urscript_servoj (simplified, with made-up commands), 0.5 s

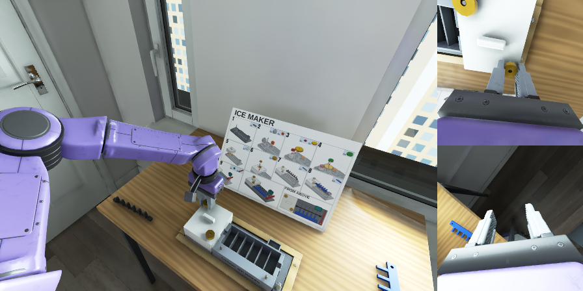R joints 87 123 110 130 48 111 21, 309 -549 232, 23 -29 -93, -78 -62 0, 56. L joints 120 41 47 104 87 75 -164, 500 203 79, 0 0 -100, 23 97 0, 23. Torso joints 693. Base. Camera 131 29 640, 73 27 -63, 34 -94 0
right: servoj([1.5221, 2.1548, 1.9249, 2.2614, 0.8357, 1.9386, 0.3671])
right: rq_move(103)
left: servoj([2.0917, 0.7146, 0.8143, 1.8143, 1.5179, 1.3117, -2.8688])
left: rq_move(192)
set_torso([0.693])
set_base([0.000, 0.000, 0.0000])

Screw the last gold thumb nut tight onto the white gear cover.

right: servoj([1.5216, 2.1539, 1.9252, 2.2612, 0.8352, 1.9391, 0.3675])
left: servoj([2.0835, 0.7183, 0.8233, 1.8138, 1.5077, 1.3179, -2.2595])
left: rq_move(151)
set_base([0.000, 0.000, 0.0004])
